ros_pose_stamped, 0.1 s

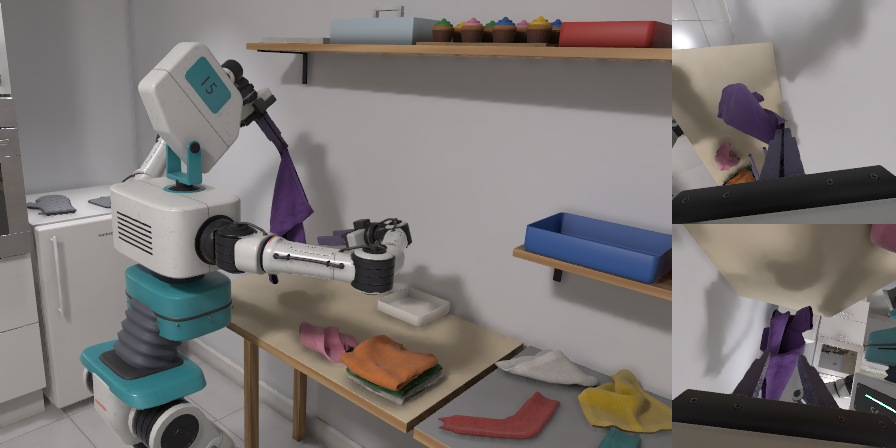R 450 -135 1029, 3 96 -27, -100 1 -9, 51. L 456 86 1262, 52 -28 -80, 84 0 55, 3. Base. Camera -644 -1196 1514, 70 66 -28, 70 -72 4
right_pose: {position: {x: 0.4497, y: -0.1350, z: 1.0294}, orientation: {x: -0.581, y: 0.547, z: 0.399, w: 0.453}}
right_gripper: {position: 0.0510}
left_pose: {position: {x: 0.4564, y: 0.0858, z: 1.2622}, orientation: {x: 0.701, y: 0.641, z: 0.104, w: 0.295}}
left_gripper: {position: 0.0027}
base: {forward: 0.0000, left: 0.0000, turn_left: 0.000}

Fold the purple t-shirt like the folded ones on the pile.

left_pose: {position: {x: 0.4563, y: 0.0858, z: 1.2624}, orientation: {x: 0.701, y: 0.641, z: 0.104, w: 0.295}}
left_gripper: {position: 0.0000}
